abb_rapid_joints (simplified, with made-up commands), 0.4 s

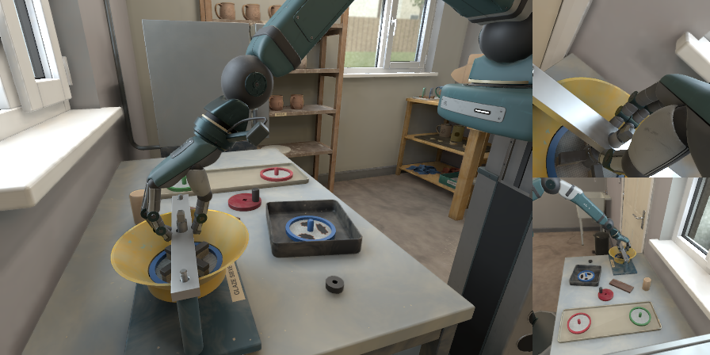R joints -24 60 74 8 8, 700 311 969, -2 8 -100, 95 30 0, 24, tips 15 28 124, 23 67 125, 7 67 125. Torso joints 774. Camera 564 688 1198, 2 -93 -36, -100 -2 -1
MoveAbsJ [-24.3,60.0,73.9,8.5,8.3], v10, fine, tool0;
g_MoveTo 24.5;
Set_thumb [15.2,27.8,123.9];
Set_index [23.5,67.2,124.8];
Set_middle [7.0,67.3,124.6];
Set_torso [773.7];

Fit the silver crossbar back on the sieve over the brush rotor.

MoveAbsJ [-24.3,59.7,74.1,8.6,8.3], v10, fine, tool0;
g_MoveTo 29.8;
Set_thumb [15.0,23.9,124.2];
Set_index [23.9,70.3,124.8];
Set_middle [6.8,70.5,124.8];
